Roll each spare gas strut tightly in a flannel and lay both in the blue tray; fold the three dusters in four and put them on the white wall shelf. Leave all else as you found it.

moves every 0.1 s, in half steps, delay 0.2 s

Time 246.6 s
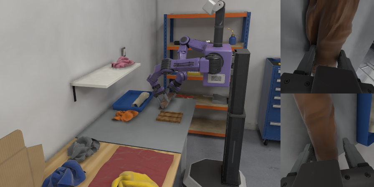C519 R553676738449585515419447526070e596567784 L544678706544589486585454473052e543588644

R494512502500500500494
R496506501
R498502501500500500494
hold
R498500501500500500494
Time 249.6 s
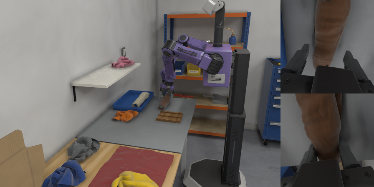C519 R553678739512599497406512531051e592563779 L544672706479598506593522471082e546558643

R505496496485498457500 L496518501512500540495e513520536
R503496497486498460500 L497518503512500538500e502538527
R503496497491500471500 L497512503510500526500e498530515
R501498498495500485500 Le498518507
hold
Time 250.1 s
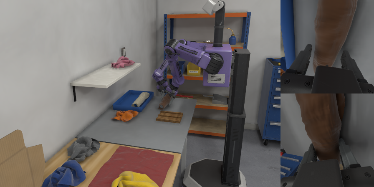C519 R553678739541590487414543527051e588573777 L544675706453587514583549474070e551558652

L501500498501500502500
hold
hold
L500500500
L498504501
L494510502e490518495
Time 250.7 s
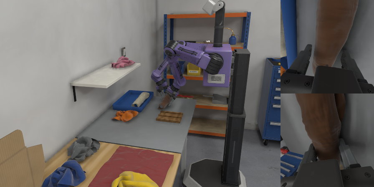C519 R554678738545588486416547527051e586575775 L544676706449585516581553475070e551561653

L492512502e487522491
hold
L498504501
hold
L502500499500500500494
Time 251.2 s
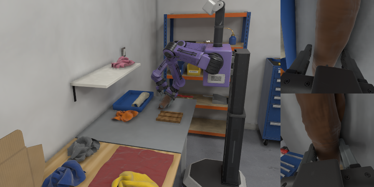C519 R553678738545588486416547527051e586575775 L542678706449585516581553475070e549563652

hold
L499500498500500500494
hold
L500500500500500500494
hold
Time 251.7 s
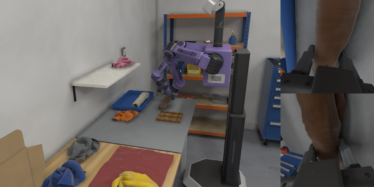C519 R554678738545588486416547527051e586575775 L542678706449585516581553475057e549563652

L502500499500500500494
hold
L502500499500500500494
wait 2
R498492501500500500510
R496486501500500500521
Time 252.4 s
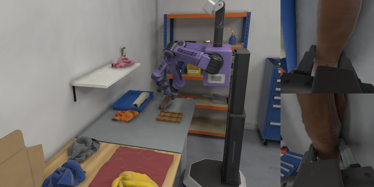C519 R554678738545588486416547527051e586575775 L542678706449585516581553475052e549563652

R492476502501500504500
R489470503503502511505 L502502499499500498500
R490472503509502522500 L502502499498500492500
R494478502512500532505e528454523 L502502499495500485500
R500482500511500536500e532450524 L502502499494500479500
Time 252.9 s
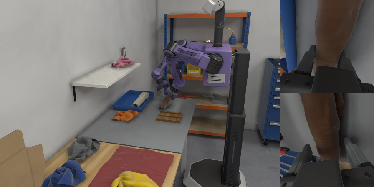C519 R552674739541590487414543527077e587573776 L542678706449585516581553475052e549563653

R502484499512500538500e534448521 L502502499493500477500
R506490498512500540500e529448512 L502502499493500477500
R506494498512500540500e522450504 L504502499495502476500
R508500498512500540500 L504502499495502476500
R507500496512500540500 L504502499493502477500
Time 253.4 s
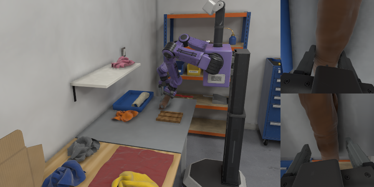C519 R552671739515599496406516530082e593562780 L542678706461591512587541473052e548563649

R509502495512498540500e504454478 L502502499493500477500
R508502498512498540497e501462475 L502502499493500477500
R508506498512498540497e498474480 L502502499493500477500
R506508498512500540496 L502502499493502477500
R503514497512500540500 L504502499493502477500
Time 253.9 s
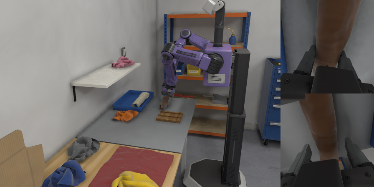C519 R554671739486599505406485530079e595552777 L543678706475597507592526471052e545564645

R499518498512500540495 L504502499495500476500
R494520500513500542500 L504502499495500476500
R492516500510500541500 L502502499493500477500
R493510498507500529500 L502502499495502483500
hold
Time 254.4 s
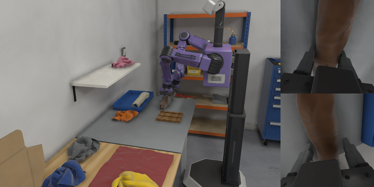C519 R554675739458590514414456527070e593556777 L543678706491600503595510471052e543568641

hold
R500500500501500502500
hold
hold
hold
R494508502500500500497
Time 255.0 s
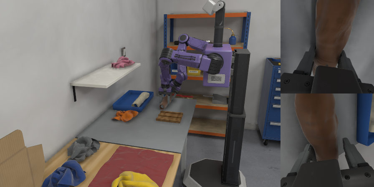C519 R553676738450585516419447526070e592562779 L543678706496600501595504470052e542570640

R490514503
R492514502500500500494
hold
R498504501500500500494
hold
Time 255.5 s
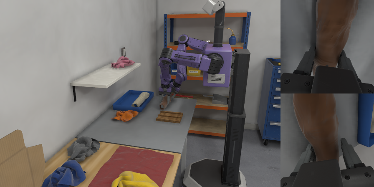C519 R552678739450585516419447526061e592563779 L543678706496600501595504470052e542570640

R498500501500500500494
hold
R496498501501500502494
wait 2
L502498499499502498512
L502494499500502500522
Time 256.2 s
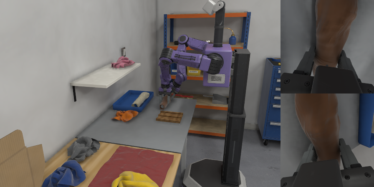C519 R552678739450585515419448526053e592563779 L543678706496600501596504471052e542570640

L504486499503502510500
L502480499507502523500
L504486499510500533500
L502494499511500536500
L502500499511500536500e529462541
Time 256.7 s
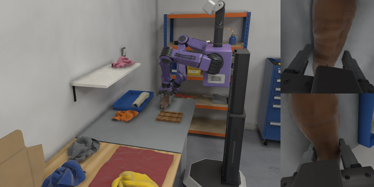C519 R552678739450585516419447525053e592563779 L543676706491600503595509470074e543567640

L499502498511500536500
L499502498511500536500
L500502500511500536494
L496510501510500534500e520510538
L492518502509500529500e508524527
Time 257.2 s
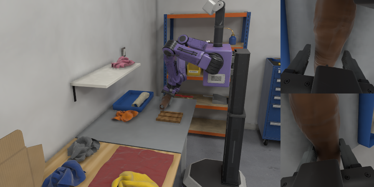C519 R552678739450585516419447525053e591563779 L543675706466593511589536472074e549559649

L492518502e500528515
Le497516505
hold
L500500500501500502494
hold
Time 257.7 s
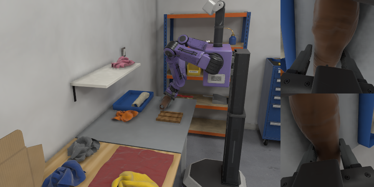C519 R552678739450585516419447525053e592563779 L542678706450585515581553474068e551562654

L500500500500500500494
hold
L500500500500500500494
hold
L502502499500500500494
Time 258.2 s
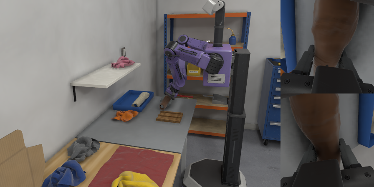C519 R552678739450585516419447525053e592563779 L542678706449585516581553474056e551562654

hold
L502502499500500500494
hold
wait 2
R496478499 L498480499
R490458501 L492460500
